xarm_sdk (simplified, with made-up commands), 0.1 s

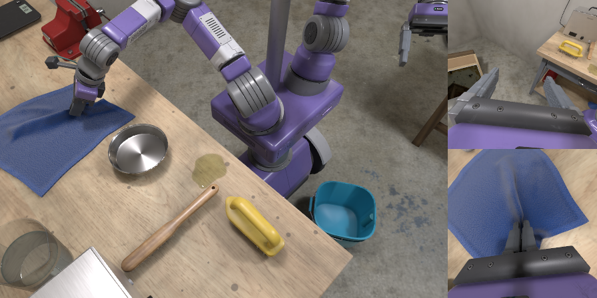R -269 -562 928, -30 -49 -82, -85 52 0, 7. L 364 35 1105, 51 -73 -45, -84 -53 -9, 94. Camera 476 -671 1646, -42 36 -84, 69 72 -4
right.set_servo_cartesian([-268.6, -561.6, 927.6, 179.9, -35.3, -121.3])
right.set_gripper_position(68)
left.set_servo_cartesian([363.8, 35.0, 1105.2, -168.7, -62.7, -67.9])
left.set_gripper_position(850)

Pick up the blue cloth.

right.set_servo_cartesian([-260.5, -549.0, 968.6, 180.0, -35.3, -121.4])
right.set_gripper_position(49)
left.set_servo_cartesian([364.0, 35.4, 1105.2, -168.8, -62.8, -67.9])
